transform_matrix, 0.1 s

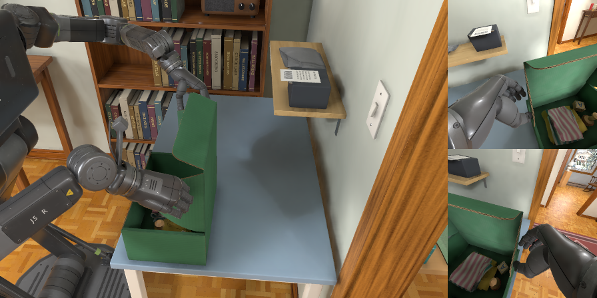R 500 -171 1037, 1 47 -88, 100 -5 -1, 36, tips 14 21 124, 21 71 126, 4 71 126, -12 72 122, -28 74 109. L 499 174 1038, 1 -48 -88, -100 -4 1, 36, tips 15 -20 125, 21 -72 126, 4 -71 125, -12 -72 122, -28 -74 109. Base. Camera 653 -725 1623, -5 78 -62, 100 8 1
right matrix: 0.054 0.998 0.014 0.500 0.879 -0.054 0.473 -0.171 0.473 -0.013 -0.881 1.037; gripper: 0.036; thumb: 0.014 0.021 0.124; index: 0.021 0.071 0.126; middle: 0.004 0.071 0.126; ring: -0.012 0.072 0.122; little: -0.028 0.074 0.109
left matrix: 0.044 -0.999 0.011 0.499 -0.877 -0.044 -0.478 0.174 0.478 0.012 -0.878 1.038; gripper: 0.036; thumb: 0.015 -0.020 0.125; index: 0.021 -0.072 0.126; middle: 0.004 -0.071 0.125; ring: -0.012 -0.072 0.122; little: -0.028 -0.074 0.109
base: 0.000 0.000 0.000

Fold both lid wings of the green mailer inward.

right matrix: 0.068 0.997 0.025 0.504 0.874 -0.072 0.480 -0.171 0.480 -0.011 -0.877 1.039; gripper: 0.042; thumb: 0.016 0.018 0.125; index: 0.021 0.072 0.126; middle: 0.004 0.072 0.126; ring: -0.012 0.073 0.122; little: -0.028 0.075 0.109
left matrix: 0.056 -0.998 0.018 0.503 -0.874 -0.057 -0.483 0.173 0.483 0.012 -0.875 1.040; gripper: 0.040; thumb: 0.016 -0.018 0.125; index: 0.021 -0.073 0.126; middle: 0.004 -0.072 0.125; ring: -0.012 -0.073 0.122; little: -0.027 -0.074 0.109
